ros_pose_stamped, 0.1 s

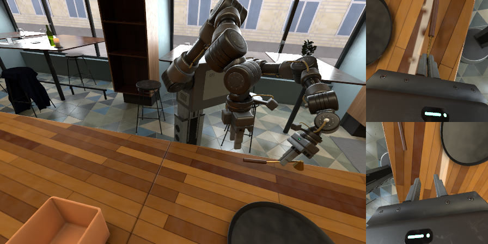R 538 -302 218, 7 11 -99, 87 -50 1, 33. L 614 -65 71, -18 -54 -82, -72 64 -27, 5. Camera 796 -687 556, -69 48 -54, 54 84 5
right_pose: {position: {x: 0.5378, y: -0.3025, z: 0.2181}, orientation: {x: -0.863, y: -0.501, z: -0.057, w: 0.028}}
right_gripper: {position: 0.0334}
left_pose: {position: {x: 0.6139, y: -0.0654, z: 0.0713}, orientation: {x: 0.357, y: -0.885, z: 0.228, w: 0.192}}
left_gripper: {position: 0.0048}

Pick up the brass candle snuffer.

right_pose: {position: {x: 0.5381, y: -0.3028, z: 0.2179}, orientation: {x: -0.863, y: -0.501, z: -0.057, w: 0.028}}
left_pose: {position: {x: 0.6138, y: -0.0892, z: 0.1129}, orientation: {x: 0.371, y: -0.880, z: 0.229, w: 0.187}}
left_gripper: {position: 0.0000}
